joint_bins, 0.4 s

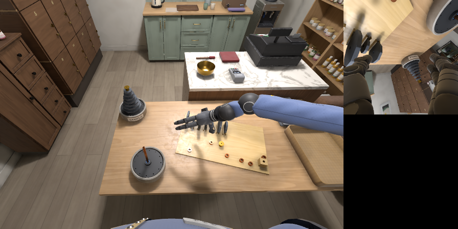R joints 60 56 -86 119 -34 -19 16, 681 -104 1001, 34 57 -75, -52 78 36, 149, tips 0 -87 177, 15 85 178, -15 85 178. Torso joints 917. Base. Head 0 50. Camera 133 -8 1729, 64 0 -77, 0 -100 0

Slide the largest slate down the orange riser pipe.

158 120 115 118 86 119 52 250 128 128 128 128 128 128 128 128 128 127 128 128 128 128 128
